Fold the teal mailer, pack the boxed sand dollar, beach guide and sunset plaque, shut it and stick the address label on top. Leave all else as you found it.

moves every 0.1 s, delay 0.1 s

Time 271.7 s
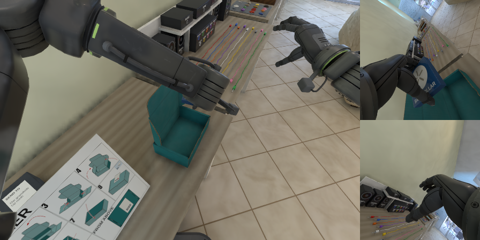C552 R563558359475562574482421559077t513494605i518584605m504584605r490584602l477583588e625568256 L513589347482593531468525409081t512510603i518414604m503415605r489415603l477416588e447517305 E500552

hold
hold
hold
L499501498
L501514499499499500500
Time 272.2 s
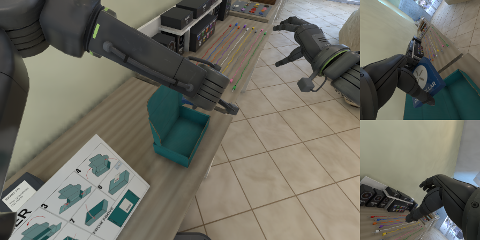C552 R564559359475562574483422560077t513494605i518584605m504584605r490584602l477583588e625568256 L513590347482593531468524408081t512510603i518414604m503415605r489415603l477416588e447517305 E500552

L504529500497497501500
L506545500495495501500e521530511
L508555500494494501500e522542513
L506561502494493501500e514558515
L501562505493493502500e505570514
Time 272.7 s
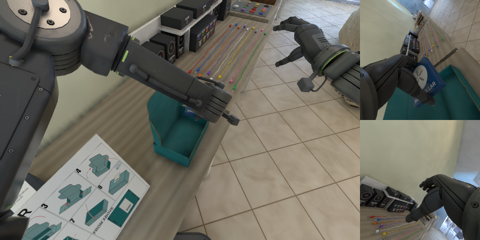C552 R564559359475562574483422560077t513494605i518584605m504584605r490584602l477583588e624568256 L516607347479595524473518405081t512510603i518414604m503415605r489415603l477416588e453527308 E500552

L491560511493493502500
L483556517494494501500
L477552518495495501500e492542501
L475548516496495501500
L476541513497496501500
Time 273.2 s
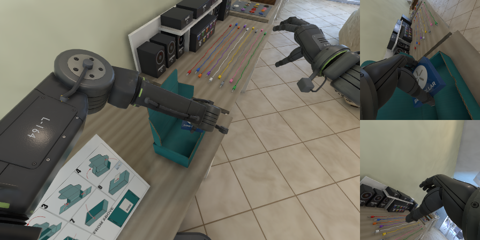C552 R563559359475562574483422560077t513494605i518584605m504584605r490584602l477583588e625568255 L511633353475596512483507402081t512510603i518414604m503415605r489415603l477416588e453553312 E500552

L480533511497497501500
L487520507498498500500
Lt500483504m500507501r500504501
hold
hold
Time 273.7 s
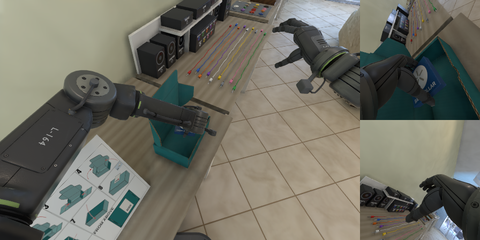C552 R564560359475562574483422560077t513494605i518584605m504584605r490584602l477583588e625568255 L505645357473596507486503401081t512511603i518414604m503415606r489414603l477416588e451563311 E500552

hold
hold
hold
L500511498
L500523498e503525496
L500534498e504536493
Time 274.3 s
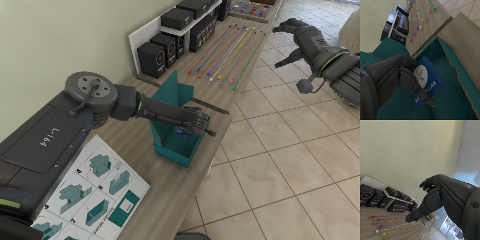C552 R564559359475562574483422560077t513494605i518584605m504584605r490584602l477583588e625568255 L505648357473596507486504401081t513511603i518414604m503415606r489414603l477416588e451566311 E500552

L499537499e504541490
L499538499t498482504r500504501
L499538498e508536486
L499531498e507532487
L499523498e504527488
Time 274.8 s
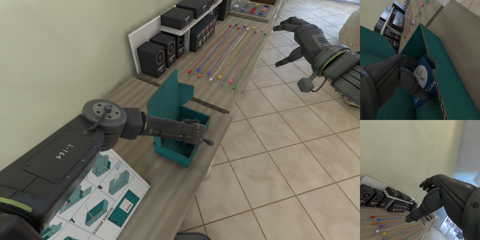C552 R564559359475562574483422560077t513494605i518584605m504584605r490584602l477583588e625568255 L505663356473596507487503401081t512511603i518414604m503414606r489414603l477416588e453579307 E500552

L499513499e502517492
hold
hold
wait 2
Lt500491502i500504501m500504500r500502500
Lt501500500i500500501m500500501r501500500
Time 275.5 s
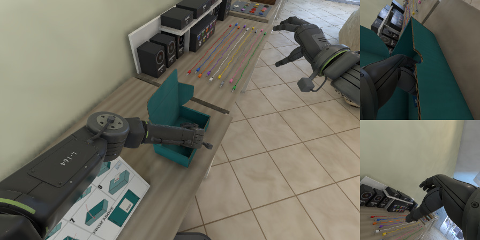C552 R564559359475562574483422560077t513494605i518584605m504584605r490584602l477583588e625568256 L505668357473596507486504401081t512511603i518414604m503414606r489414603l477416588e454586304 E500552

Lt500501500i500499500m500499500r500499500l500499500
Lt500502499i500499500m500498500r500498500l500498499
Lt500502499i500501500m500497499r500497499
Lt500501499i501500500m500497499r500497499l500497498
Lt500506496i501492495m500492496r500491496l500493495
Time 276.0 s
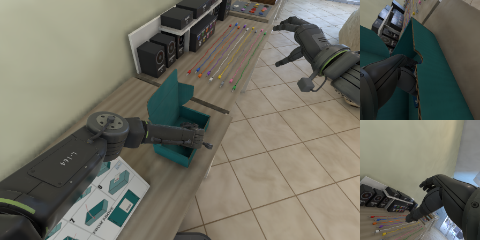C552 R564559359475562574483422560077t513494605i518584605m504584605r490584602l477583588e625568256 L505668357473596508486504401081t512515601i517410604m503412606r489412603l477415587e454586304 E500552

Lt499506496i501491495r500493497
Lt499505496i500491494
L499499499t501501500i500496496m500498499r500498499
Lt502496503i500499499
Li500502500
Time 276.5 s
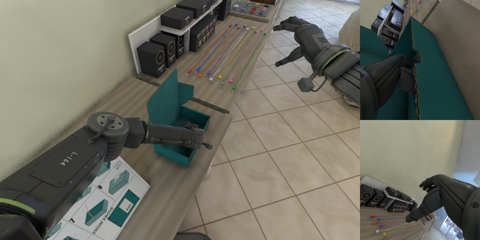C552 R564559359475562574483422560077t513494605i518584605m504584605r490584602l477583588e625568256 L505668356473596507486504401081t511522597i518402600m503404602r489404599l477411585e454586304 E500552

hold
Lt500499500
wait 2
L499490499
L499475499
L499459499
L499447499e483469513
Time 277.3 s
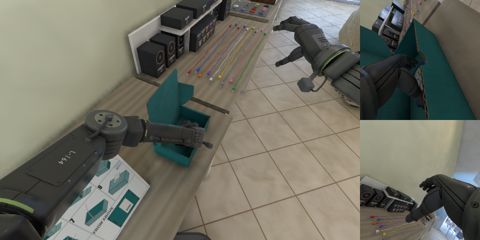C552 R564559359475562574483422560077t513494605i518584605m504584605r490584602l477583588e624568256 L505665356473596507486504401081t513517600i518404600m503404602r489403599l477410584e452584305 E500552

L498441497500502500500e482463514
L496437494499506499500
L494439490497511498500
L492445486495517497500
L491452483494520497500
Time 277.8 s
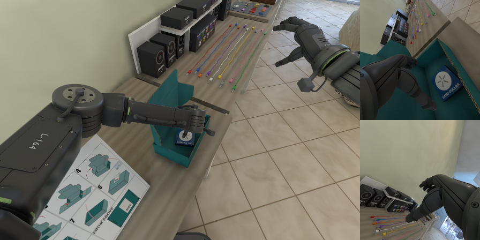C552 R563559359474562574483422560077t513494605i518584605m504584605r490584602l477583588e624568255 L504639355475597508480503402081t513517600i518404600m503404602r489403599l477410584e441569310 E500552

L490456482494522496500e462469498
L490457482494522496500e465467496
L491457483494522496500
L491458482494523496500
L491458483494523496500
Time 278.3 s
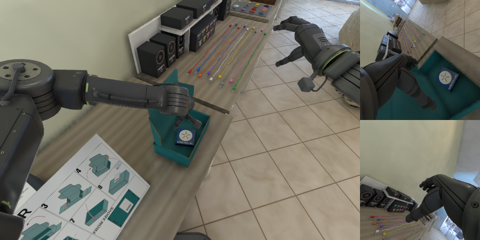C552 R564558359474562574483422560077t513494605i518584605m504584605r490584602l477583588e625568255 L501619348483598507450498414081t513517600i518404600m503404602r489403599l477410584e425554309 E500552

L490458483494523496500
L491458483494522496500
L491458482494522496500
L491458482493522496500
L490458483493523495500
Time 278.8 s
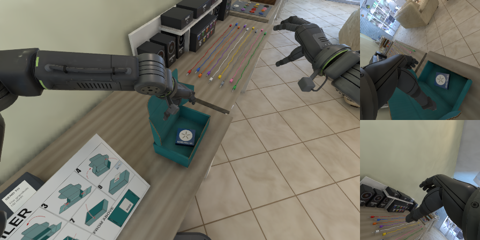C552 R564558359474562574483422559077t513494605i518584605m504584605r490584602l477583588e625567256 L498601340491600503423495436081t513517600i518404600m503404602r489403599l477410584e412544304 E500552

L490458483494523495500e482488488
L487460484494523496500
L484462485494523496500
L475469488494522497500
L462477491495522497500
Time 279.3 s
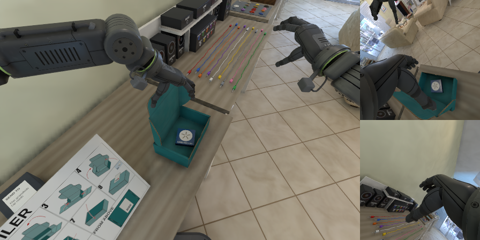C552 R564559359474562574483422560077t513494605i518584605m504584605r490584602l477583588e625568256 L493583333497600496406496467081t513517600i518404600m503404602r489403599l477410584e404539298 E500552

L452491497496519498500
L445507504498513499500
L443520509500507501500e475514479
L443528512501504502500
L445530512
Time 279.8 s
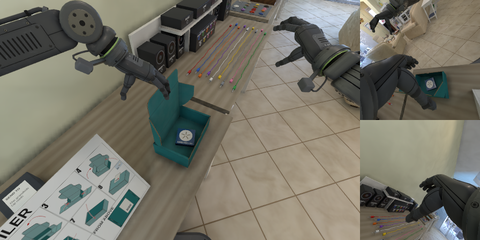C552 R564559359474562574482422560077t513494605i518584605m504584605r490584602l477583588e625568255 L473581332498600493400497492081t513517600i518404600m503404602r489403599l477410584e393545290 E500552

L446531512502502502500
L447531512502501502500
L447531512502501503500
L447531512502501502500e490508487
L447532511503502502500
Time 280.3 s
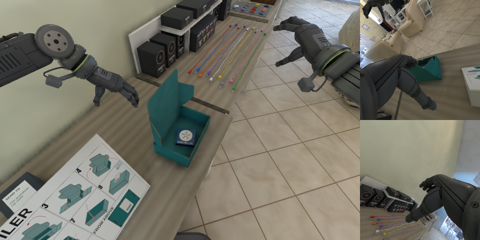C552 R564558359475562574482422560077t513494605i518584605m504584605r490584602l477583588e625568256 L449595338495600495400495495081t513517600i518404600m503404602r489403599l477410584e385552281 E500552

L448533508503503502500
L449536505503505501500
L451538499503507500500
L453541493504509499500
L457544486505511498500
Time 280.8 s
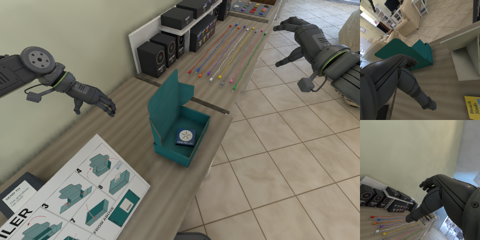C552 R564559359475562574482422560077t513494605i518584605m504584605r490584602l477583588e625568256 L425611341494600499400494501081t513517600i518404600m503404602r489403599l477410584e381557275 E500552

L461546480505513497500
L464546476505514497500
L467546473505515496500
L468547472505516496500e498511491
L469547471505516495500
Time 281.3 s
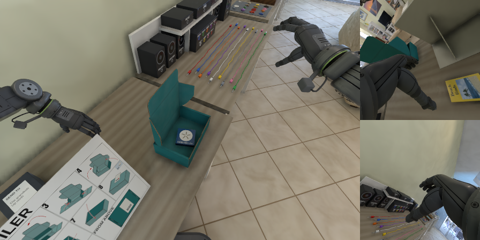C552 R564559359475562574482422560077t513494605i518584605m504584605r490584602l477583588e625568256 L408631333500600507402498520081t513517600i518404600m503404602r489403599l477410584e378564268 E500552

L475538476505513496500
L486522485503508498500
hold
hold
hold
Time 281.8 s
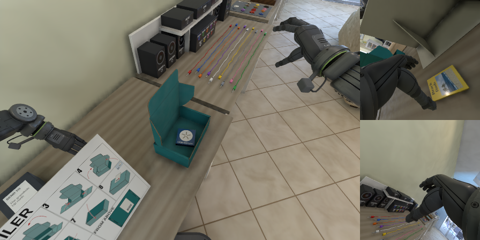C552 R564559359475562574482422560077t513494605i518584605m504584605r490584602l477583588e625568256 L399646325507599513407502536081t513517600i518404600m503404602r489403599l477410584e378568266 E500552

hold
L500499499
L500501499
L499511497500502500500
L498523495500503500500
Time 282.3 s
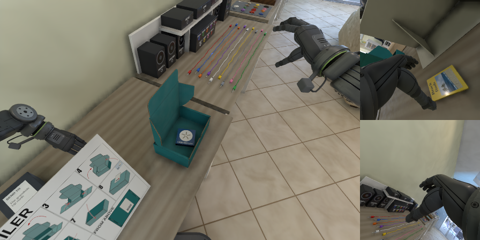C552 R564559359475562574482422560077t513494605i518584605m504584605r490584602l477583588e625568256 L399646325506599513407501536081t513517600i518404600m503404602r489403599l477410584e378568266 E500552

L497534493500505500500
L497539493500505500500
L497537494500504500500
L498533495501503500500
L499528497
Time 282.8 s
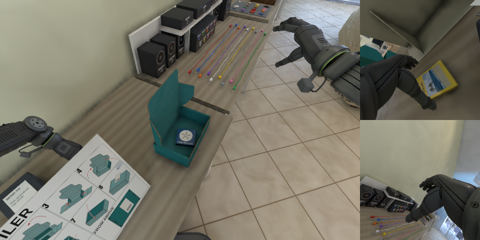C552 R564559359475562574482422560077t513494605i518584605m504584605r490584602l477583588e625568256 L398662322508599512409502542081t513517600i518404600m503404602r489403599l477410584e383576270 E500552

L500524498
L501515499500500501500
hold
hold
hold
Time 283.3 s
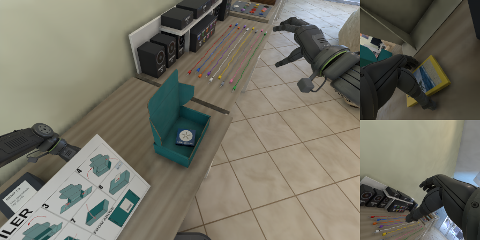C552 R564559359475562574482422560077t513494605i518584605m504584605r490584602l477583588e625568256 L397670322508599512410502543081t513517600i518404600m503404602r489403599l477410584e387582273 E500552

hold
Lt500494503i500505503m500505503r500507503l499506503
Lt500488504i500511505m500511503r500513503l500510505
Lt500488504i500512505m500512503r500513503l500510505
Lt500490502i500511502m500511501r500510501
Lt500494502i500508501r500506500
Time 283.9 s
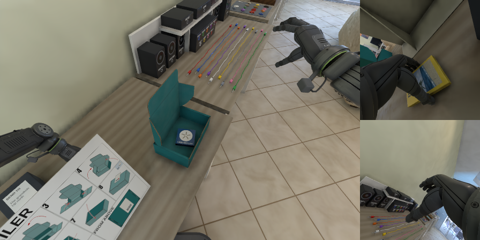C552 R564559359475562574482422560077t513494605i518584605m504584605r490584602l477583588e625568256 L397669322507599512410501543081t512508603i518414605m503414605r489416602l478423591e387582273 E500552

Lm500506500r500505500
Lt501507498i500507501m500506501r500499500
Lt501502499i500504501m500501500r500501500l499500500
Lt500492501i500508501m500502500r500502500
Lt500482504i500513502m500505500r500503500l500498499
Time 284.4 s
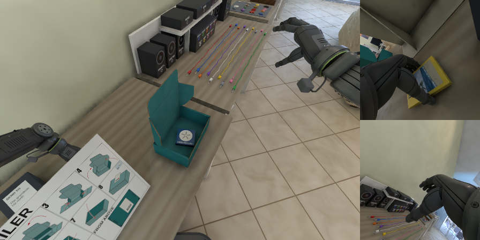C552 R564559359475562574483422560077t513494605i518584605m504584605r490584602l477583588e625568256 L397669322508599512410502543078t513510603i517417605m503421605r489419602l477424591e386582273 E500552

Lt500480503i500514501m500506500r500504500l500499500
L499501499t500480503i500517500m501512499
L499500500t500480503r501505501l499504500
L499499500i500514500r501506501
L499494499t500478503i500512500l500503500e496493500
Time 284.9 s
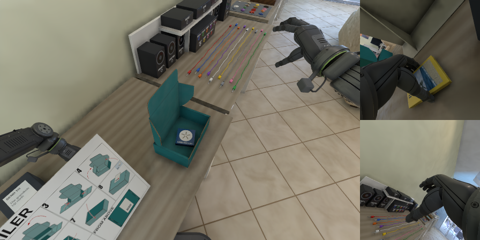C552 R564559359475562574483422560077t513494605i518584605m504584605r490584602l477583588e625568256 L397669322508599512410502543072t513507604i518423605m503422605r489421602l477427592e386581273 E500552

L499485499m500510499r500503500
L500476499
L500473499
L501478498
L500486499
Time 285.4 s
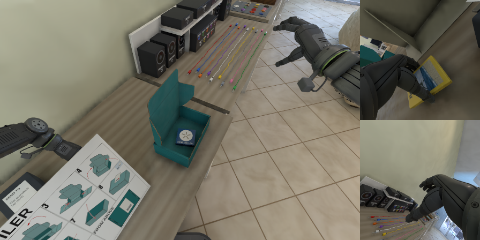C552 R564558359475562574482422560077t513494605i518584605m504584605r490584602l477583588e625568256 L397661322507599512410501543072t513507604i518423605m503422605r489421602l477429592e383576270 E500552

hold
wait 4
L501499499
hold
L502500499
hold
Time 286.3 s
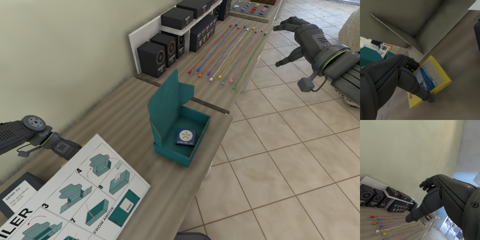C552 R564558359475562574482422560077t513494605i518584605m504584605r490584602l477583588e625568256 L397659322507599512410501543072t513507604i518423605m503422605r489421602l477429592e382574269 E500552

Lt499478503r501503500
L500499499
hold
L501496500
L506484506499496501500
L511470514498492503500
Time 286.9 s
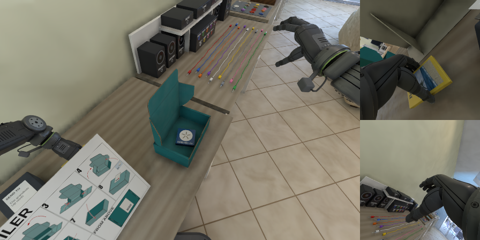C552 R564558359475562574482422560077t513494605i518584605m504584605r490584602l477583588e625568256 L398659322507599512410501543072t513507604i518423605m503422605r490421602l477429592e382574269 E500552

L516456522498488505500
L520448526497485505500e496477504
L523444527497485505500
L524443526497485505500
L525443524497486504500
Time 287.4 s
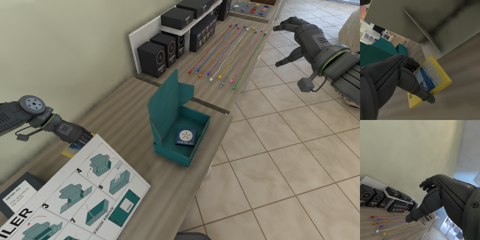C552 R564559359475562574482422560077t513494605i518584605m504584605r490584602l477583588e625568256 L404641332499600509404497527072t513507604i518423605m503422605r490421602l477429592e380566270 E500552

L527443522497487503500
L530444519497488502500
L532445517497489502500e506481514
L535446514497490501500
L538446512497490501500
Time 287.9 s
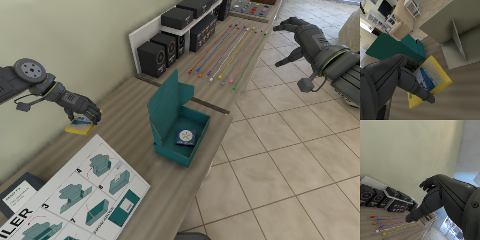C552 R564559359475562574482422560077t513494605i518584605m504584605r490584602l477583588e625568256 L417615342492600503401492507072t513507604i518423605m503422605r490421602l477429592e381558274 E500552

Re500501500 L541449509497490501500e511477517
L545453506497490501500e512474516
L550458502498489501500
L554463498498489502500
L557470494499488502500
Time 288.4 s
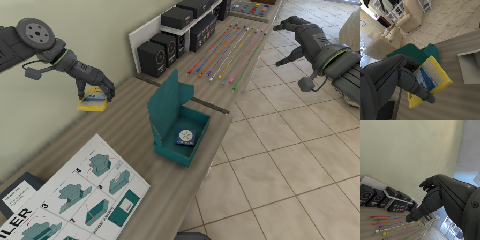C552 R564558359475562574482422560077t513494605i518584605m504584605r490584602l477583588e625568256 L435593346490599497401490492072t513507604i518423605m503422605r490421602l477429592e385547281 E500552

L560476491499488503500
L562482488499488503500e521483520
L564486486500488504500e526479522
L564489485500487504500
L564492485500486504500t498479503m501509500r500504500
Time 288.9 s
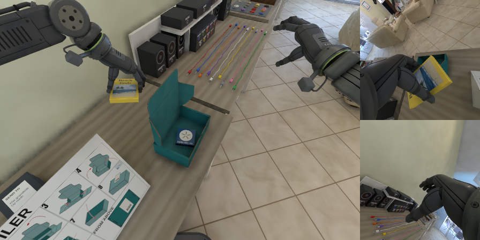C552 R564558359475562574482422560077t513494605i518584605m504584605r490584602l477583588e625568256 L462583343485599493405484474072t513507604i518423605m503422605r490421602l477429592e394540290 E500552

L564496486500485504500
L563503489500483504500
L556514493501481504500
L548526498501479504500
L536536503502477503500
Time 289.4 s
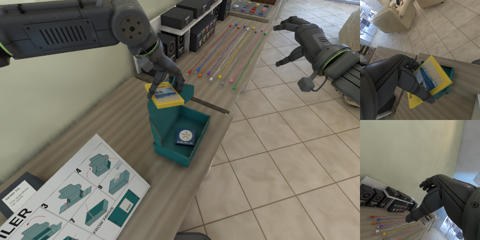C552 R564558359475562574483422560077t513494605i518584605m504584605r490584602l477583588e625568256 L491583338480597489416477452072t513507604i518423605m504422605r490421602l477429592e411532301 E500552

L526544507503477502500
L517550511503477502500
L513554513503477502500
L510556514504477502500e531524512
L508556515505477502500e530525510
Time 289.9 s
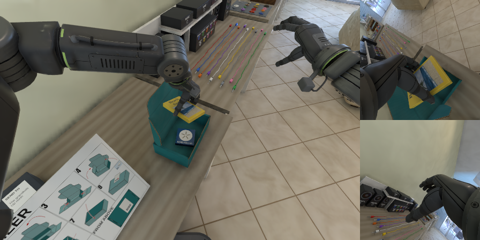C552 R564558359475562574483422560077t513494605i518584605m504584605r490584602l477583588e625568256 L503602342480597484439475425072t513507604i518423605m504422605r490421602l477429592e427537309 E500552

L504556516507478501500e527529508
L500556518510479499500e523532506
L496555519513481498500t500479503i499511500
L493552520515483498500
L491546518515485498500e509542499
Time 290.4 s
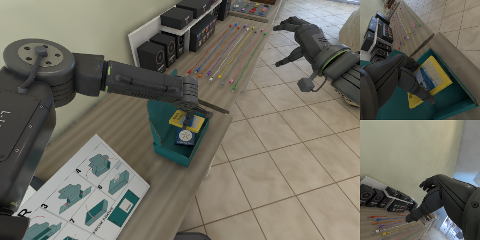C552 R564559359475562574483422560077t513494605i518584605m504584605r490584602l477583588e625568255 L506628350484598489467484407072t513507604i518423605m504422605r490421602l477429592e439549312 E500552

L491540516514487498500e506542497
L493526510510491498500e503530497
Le501517498
hold
hold
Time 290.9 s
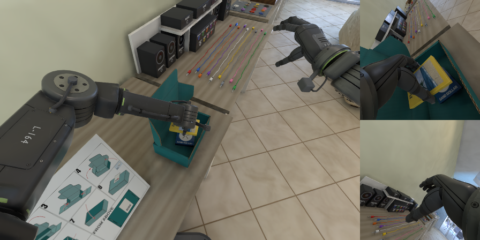C552 R564558359475562574483422560077t513494605i518584605m504584605r490584602l477583588e625568255 L504643356487599504483501401072t513507604i518423605m504422605r490421602l477429592e441563311 E500552

hold
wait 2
L497500500
L496500500
hold
hold
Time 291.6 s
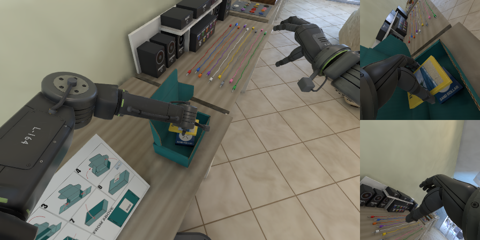C552 R564558359475562574483422560077t513494605i518584605m504584605r490584602l477583588e625568255 L503643357487599504484502401072t513507604i518423605m504422605r490421602l477429592e441564311 E500552

hold
L499513499t499480503i500511500m500509499r500504501
L500527499e506525495
L499540499e508536492
L499544499
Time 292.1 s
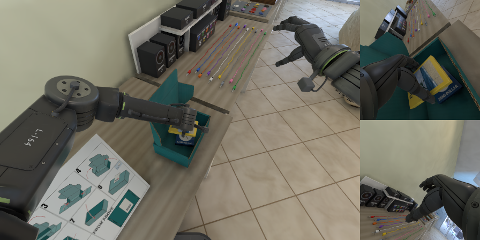C552 R564558359475562574483422560077t513494605i518584605m504584605r490584602l477583588e625568256 L503648357487599504484502401072t513507604i518424605m503423605r489422602l477429592e441567311 E500552

L499539499m500509500r500502500
L499530498
L499517498
hold
hold
